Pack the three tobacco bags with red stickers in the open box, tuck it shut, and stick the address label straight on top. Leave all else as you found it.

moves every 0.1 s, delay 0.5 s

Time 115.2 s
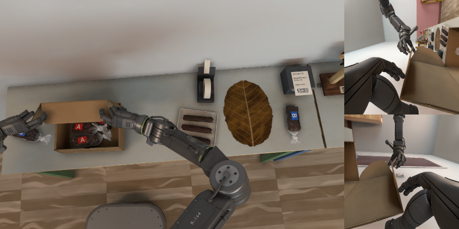C575 R441744319448548571417453470058t512503605i520572606m505575605r492534555l482533550e532694256 L381744316544548576414547520057t513497604i520430605m505425605r491466556l482468551e317728220

R496508483501495495500i501501500 L505509484500505505500t501495501i501498500
R499514474501491492500t502505500 L503515475500509508500t502495501i501498501
R499522467500489488500t502506500i501501500 L503522467500511512500t502494501
R500528463500489485500t503506501 L503528464499511516500i501499500
R499534464500490483500 L503534464499511518500i501500500m500502501l500500499
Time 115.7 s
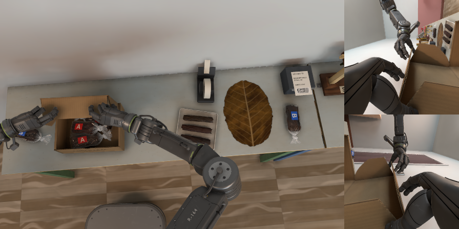C575 R434744320450549572416454472062t511500604i520574605m505575605r492534555l482533550e529698258 L388744317542548577413546519061t511500604i519427605m505425605r491466556l482468551e318728223

R500538466500490481500 L503538467499510518500t501491500i500503500m500504500r500500498l500500498
R500540470500491481500t502506501i500499501 L502541471500509518500
R499540474501492482500 L502541475500508518500r500500497l501500498
R499531481501494487500 L502532482500506514500t500491500i500503500m500504500l501500498
R500519489500497492500t499505500i499499500m500499500 L502519489t500491500r500500498
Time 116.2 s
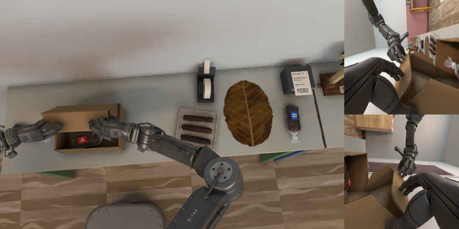C575 R434753307450556566414469461061t512502604i520576605m505575605r492534555l482533550e530695257 L390753305543556571410531530061t512498604i520424606m505425605r491466556l482468551e314724219

R500507495t499509500i499496500m500496500r500500499l500500499 Lt500493500i500501500r500500498l500500498
Rr500500498l500500498 Lt500495500m501502500
Rt499508500 Lt500496500i500498499r500499499l500499499
Rt499508500m500495500r500500498l500500498 Lt500497500m500501500
Ri500499500r500500498 Li500498500r500499501l500499501
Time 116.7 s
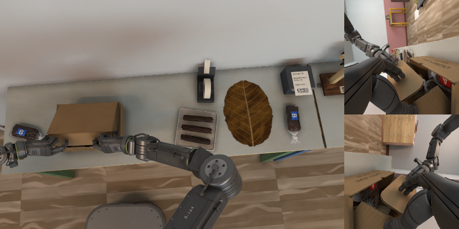C575 R434768298456565562413488452061t514502605i520575606m505576605r492534555l482533550e528697259 L390767296537565567409512539055t513496604i520429606m505427605r492466552l483468547e313722218

Rt499508500l500501498 Lt499497500r500500502
Rr500500498 Ll500500502
Rt499506500m500496500l500501498
Rt499505500i500501500m500497500r499501499l500500499 Lt500497501m500500501r500500501
Rt499504500i500502500
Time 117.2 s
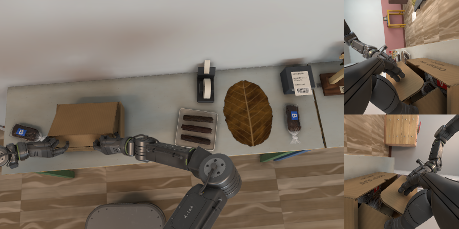C575 R434768298457566562413489452057t514503605i519571606m505575605r492534553l482533547e528696259 L390768295537565566409511539058t513498604i520427605m505427605r492465551l482467546e313722218

R498504499502503497500t499503500m500498500r500501501l500499501 L501504500501497504500r500500501
R494510498503507492500t499502500l501499502 L503511499502492509500t500494500m500501500
R495515497504509489500r500500502e506551479 L504515498503490511500t500489500i500502500m500503500
R498517496503507490500i500501500l500500502e503543482 L504516497503493509500t500488500i500503500m500504500r500500498l500500498
R501516496502503492500t499506501e500527489 L502516496502498507500t500488500
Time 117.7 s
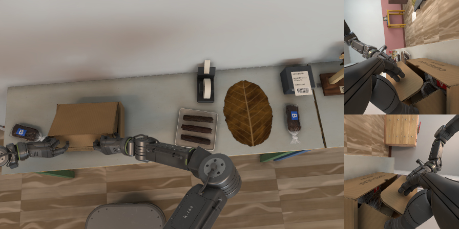C575 R434768298457566562413489452058t514503605i519572606m505575605r491534550l482534545e528696260 L390768295537565566409511539060t513500604i520427605m505427605r492466553l482467548e313722218

R502516496501500495500t500508501i500499500m500498501e496511498 L501515496501501505500t499492500i500502500m500503500r500500498
R500513495499494498500t500511500i500497499m500496500r500500499l500500499e492490511 L499513496499506503500t499495500m500502500r500500498l501499499
R500509494497489502500t500515500i500495500m500493500r500500498l501501498e482460529 L498509496497511499500t499496500i500499500m500501500l501500499
R503504497497488504500t500513500i500497500m500495500e477448534 L498504496496512496500t499497500r500499500l501500500
R505500500t499498500i501505500m500504500r500499503l500500502 L499501498497509496500t499497500r500500501l500501501
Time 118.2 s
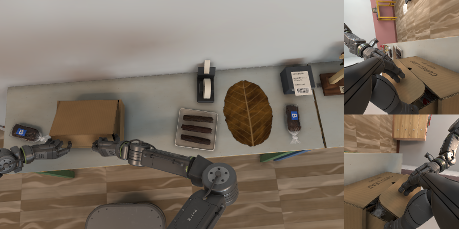C575 R433773297469567568409500458061t513500604i519573606m505575605r492534553l482533548e529710254 L390774295523567571405500531053t514495605i520429605m505429605r492466552l482466547e312720220

Rr500499504 L500499499r500500502l500500502
R503499500499499500500t499496500m501504501l500500502 Lt500502500i500498500m500496500l500500502
Rm501502501l500500501 Lt500504500i500496500m501494500r500500502
Rt500500499l500500501 Lt500505500m501494500l500500501
Rt500501500m500499500 Lt500502500m500498500r500500502l500500501
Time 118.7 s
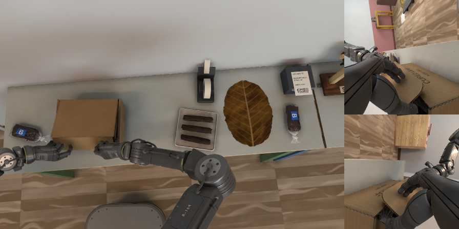C575 R434777295461568562415498448052t513507605i520570606m505573605r492534552l482534547e524699262 L390777293532569565409502542051t513493605i520429605m505430605r492465551l482466546e314722220

R501499499 L498499500l500500501
R506494499499501502500m500498499 L489493501500502498500l500500501
R511487499499500504500 L480487503499505496500r500501501
R511481502497495504500m500498500 L480481506497510496500
R509477507496489502500e477452517 L486477510496515498500l500501501
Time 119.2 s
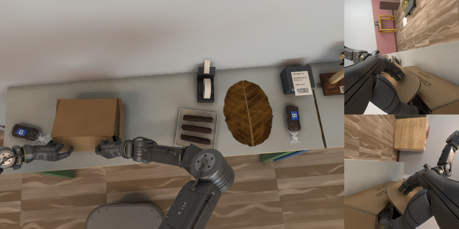C575 R434777295460569561415497447060t513503604i520575605m506577606r492534555l482533549e523697263 L390777293533569564410503544059t513497605i520425605m506424605r492466554l482467548e314723220

R507475511495483500500e471452518 L492475512495518500500
R506476512494482499500e475464513 L495476512495518501500
R505483507495486498500e483479508 L497482508496513501500i500501500
R504491503497492498500m500501500 L499489504
R502496500 L500495500499503500500i500502500
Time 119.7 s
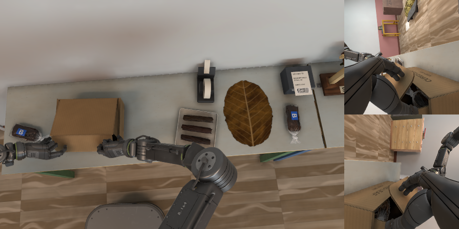C575 R437772296455568557418492444059t513504605i520576605m505575605r492534555l482533550e521688265 L385772294542569559415507552060t513497605i520424605m505425605r492467555l482467550e313721221

hold
Li500501500
hold
R500500500499496499500e496501502 L500500501499503502500
R501501502497490496500e487499506 L500501502497510505500
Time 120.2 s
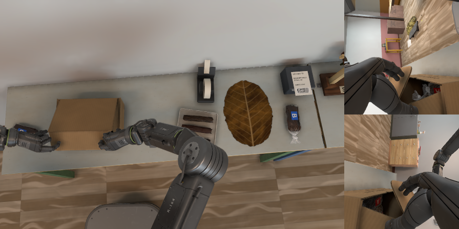C575 R438766299447572545428490431059t513504605i520575605m505575605r492534555l482533550e515678268 L383766297550572548425510565059t513497605i520425605m505425605r492467556l482468550e316720227

R502501504496484493500e479500510 L499502504496515508500
R503502506495481490500e473499512 L499502506495519510500e519492534
R500502506496483489500e472500511 L502502506496517510500e518488533
R493502505498488489500e474499510 L508501505498512510500i501501500e515488527
R490502502501495492500 L510501502501505508500e508491515
R492501500503501495500i499499500 L509500499504499506500
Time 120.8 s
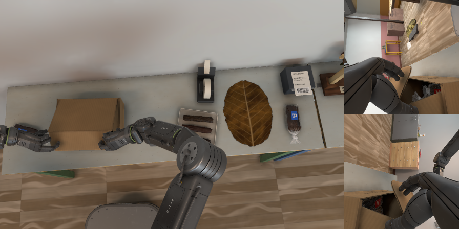C575 R438766299446574540433491427059t513504605i520575605m505575605r492534555l482533550e512678269 L383766298552574543429509570059t513497605i520425605m505425605r492467556l482468550e318720231

R494500496505505497500 L506500496505495503500
R496500494507508498500 L506500494507492502500
R496500492508510498500t497503500 L505501492508490502500t496496500
R496501490508511498500t497504500 L505501490509489502500i499500500
R495501488510512497500t496505500 L505501488509488503500t496494500
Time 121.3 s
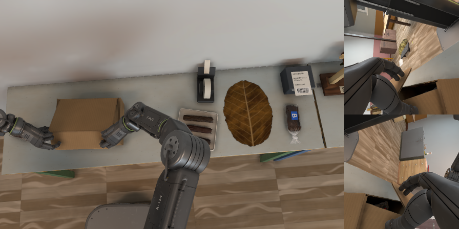C575 R437767301450582528446497416060t514502605i520576605m505575605r492534555l482533550e503677272 L385767300548582531441504581060t514498604i521425605m505425605r492467556l482468550e322716240

R494501485511514496500t496506500 L505501485511486504500t496494500
R495500485512515495500t496507500 L506500486511485505500t496493500
R496500489510514495500t496508500m500499500 L506500490511486504500t495492500
R497500494509512496500t496508500 L506500494509488504500
R497500498508511496500t495509500 L505500498508490504500t496491500
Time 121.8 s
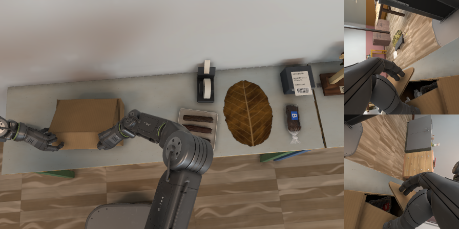C575 R435768299458580542436506423063t515500604i519575605m505576605r492534555l482533550e507674270 L386768298540580545432493573062t514500604i520425605m505425605r492467556l482468550e317715234

R497500499507509497500m499499500 L504500499506492503500
Rt496510499 Lt496490500
Rt496510500
Rt496511500m499499501 L502499499501499500500t496489500
hold
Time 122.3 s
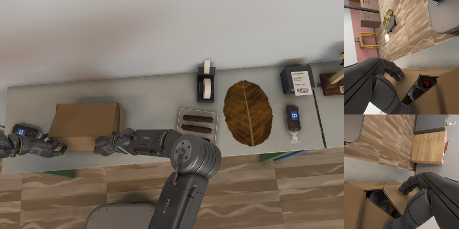C575 R434768296472575560424520439062t514500604i519575605m506576605r492534555l482533550e511675269 L387768294524575562420479556062t513500604i520425605m505425605r492467556l482468550e312712228

Rt496511500 Lt496488500
hold
R499500499501501499500t496512500 L502500499501500501500t495487500
R498502500503504497500 L503502499503496504500m500501501
R497505500506507494500t496512500 L504505499506493506500t495486500
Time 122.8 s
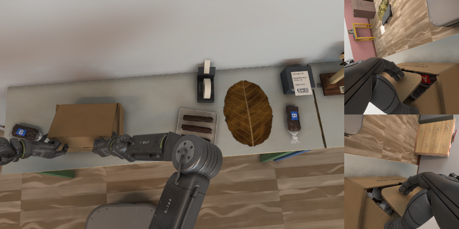C575 R434768296477573565421525444061t513501604i519575605m505575605r492534555l482533550e511676269 L388768295519573566417476551062t513499604i520425605m505425605r492467556l482468550e312712228

R496507499507508493500t496512500 L505507499507491507500
R496508499508508493500 L505508499507491506500t495486500
Rt495513500 L504505499505494504500m500501500
R498503498503504497500
L503500499502499501500
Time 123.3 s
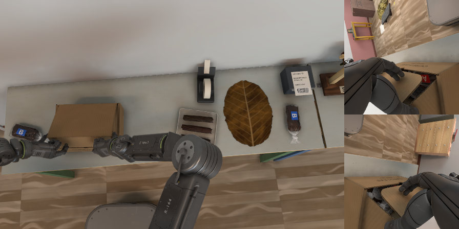C575 R434769297480572566420527446060t513502604i519575605m505575605r492534555l482533550e510677269 L388769295516572568417473548061t513498604i520425605m505425606r492467556l482468550e312712227

hold
Rt495514499
R499499498501500500500 L502499499t494486499m500500499
hold
Rt494514499
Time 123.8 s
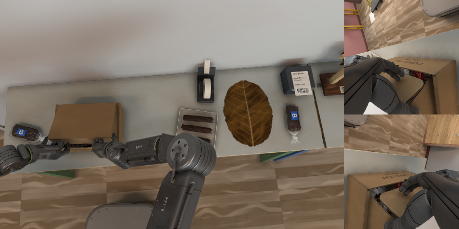C575 R433771297490568573418535456060t513502605i519575605m505575605r492534555l482533550e508679271 L388771295504568573414465538059t513497605i520425605m505425606r492467556l482468550e313714227

R499500499
hold
hold
R499503498501500498500t494514499m500499500 L502503498501500502500t494487499
R498508497501500497500 L502507496501500503500
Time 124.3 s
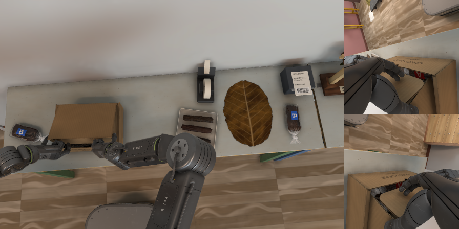C575 R433771297490567573417535456060t513503604i519575605m505575605r492534555l482533550e508679271 L388771295504567574414464537058t513496605i520425605m506425605r492467556l482468550e312714227

R498512496502500496500 L502511495501500504500
R499512495501499496500t494514499 L502512495501501503500
R500508495499496498500 L502508495499504501500t494488499
R501504496496493500500t495515500m500498501 L501504496496507500500
R501501496494491502500 L500500496494509498500
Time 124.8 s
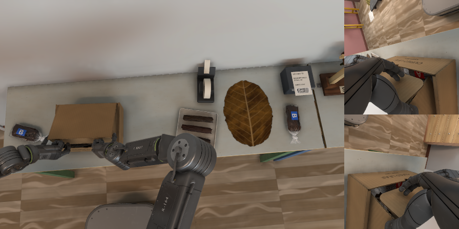C575 R434772297490567573418536456060t513503604i519575605m505576605r492534555l482533550e508680271 L388772295503567574414464537058t513496605i520425605m506425605r492467556l482468550e313715227

R502499496494491502500 L500499497494510498500
R501499497496493502500t495515499 Lm500500501
L501499498497504499500
R499500498499498500500 L502499499499502500500
Rm500501499
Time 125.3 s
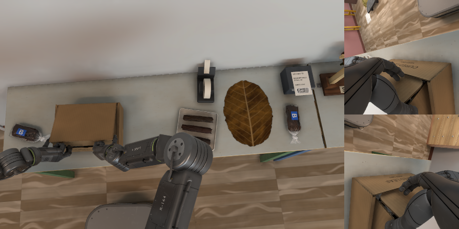C575 R434775295489569572421537452060t513503605i519575605m505576605r492534555l482533550e507681271 L388775293505568573417463541059t512496604i520425605m506425605r492467556l482468550e313715227

hold
hold
R506501496t495512499i501502500m500503500 L495501497t495490500i500498500m500498500
R515502494499500501500t495511499 L487500495500500500500t495491500
R524502493499503505500 L485489494499495500500
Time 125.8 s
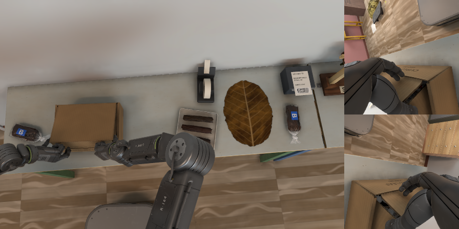C575 R434775295483571568423533445058t512504605i519575605m505574606r492534555l482533550e507679271 L387775293512572569419467548059t512496604i520425605m506425606r492467556l482468550e313714228

R530500492498508510500t498507500i500501500 L486474495498490499500t498494500
R533499493498512515500t502497501 L488460497497484499500t501502500
R534499495498514517500t504490501 L489454501496480499500t504508500e489478493
R534499497499515518500t505489500 L491460517496479499500t504509500
R533500499499516518500 L493473532496479498500
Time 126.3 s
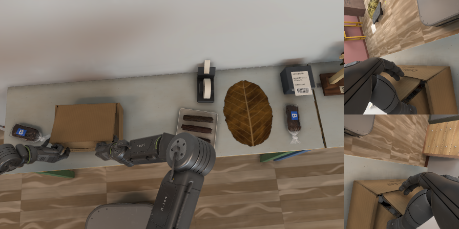C575 R437776294482572567423533445055t508509604i520576605m505577605r492534555l482533550e511680269 L385776292512572569419467548056t509492605i520423605m506423606r492467556l482468550e311712225

R532500500499516518500 L496495537496483498500
R532501501499516518500 L498513530497487498500t501502500
R533501502499516518500 L499527515499492499500
R533501502499516518500 L499533502
R533500502499516518500 L500536494
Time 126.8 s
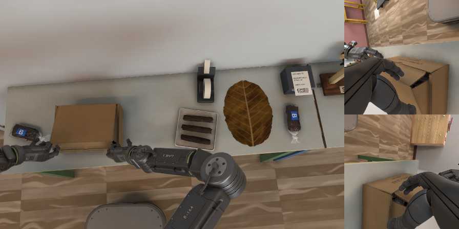C575 R449775292479570568410513459061t512504605i520577605m505577605r492534555l482533550e535695253 L380761293497575566409470529060t511496605i520423605m506423606r492467555l482468550e308706224

R532500502499516518500 L500536492
R532501504499516517500 L500532494i501499500
R532501505499517517500 L500525496500500501500
R532501505499517518500 L499515498
R531501505499517518500 L500506498
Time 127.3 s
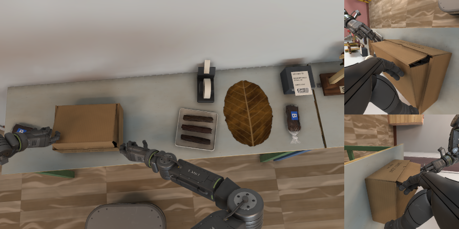C575 R462776294477567571403487480063t513502604i520577605m505577605r492534555l482533550e547711230 L378767302489577563405473516063t512499605i519424605m506423606r492467555l482468550e312712228

R531501505500517518500 L500492498i502498501
R530500505500518518500 L501480499e497490502
R531500506499518517500 L509469502499499500500i501499500e500489508
R531500506499518517500 L520465505498498499500i499501500
R530500506499517517500 L538472510496496499500
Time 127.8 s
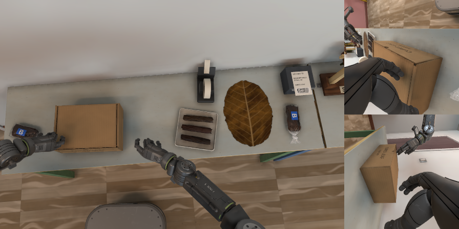C575 R475776296477564574407463503063t513502604i520577605m505577605r492534555l482533550e548722212 L378778301488577563405473516063t512499605i519424605m506423606r492467555l482468550e313715227

R530501506499517517500 L553480514495495498500i499501500
R529500506499517517500 L563487517495494498500
R529500506499518517500 L567489518494494498500e549516544
R528500506499518517500 L568491518494493498500e554512544
R528499506499518517500 L567491517494494498500
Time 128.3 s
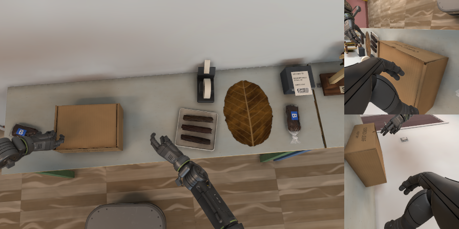C575 R488776299480560577422442525063t513502604i520577605m505577605r492534555l482533550e544730200 L382769301488578562405473515063t513499605i520422606m506423606r492467555l482468550e315713231

R527499506499517517500 L563491516495494498500
R527499505499517517500 L556492514496495498500
R525499504499517517500 L538494509
R523498504499517517500 L519496504499498499500
R520498503499517516500 L505498500
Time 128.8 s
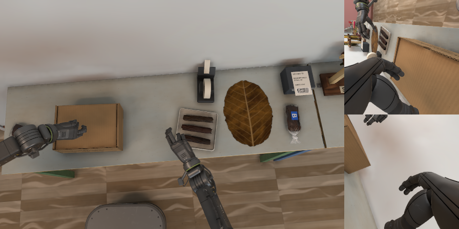C575 R500776303485558580447427543063t513502604i520577605m505577605r492534555l482533550e538738193 L408764310485583553403477509063t513499605i520423606m506423606r492467555l482468550e334719250

R516498502499517515500
R510499501500512511500
R504500500500507506500
hold
hold
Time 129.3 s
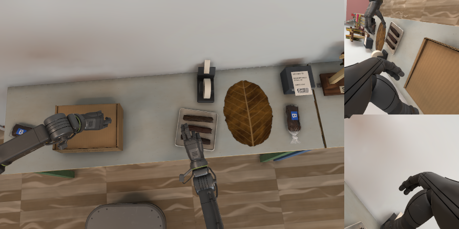C575 R511776306490558581478419555063t513502604i520577605m505577605r492534555l482533550e530745188 L425762315483586548402479504063t513499605i520423606m506423606r492467555l482468550e347721257

hold
hold
hold
hold
R498498499
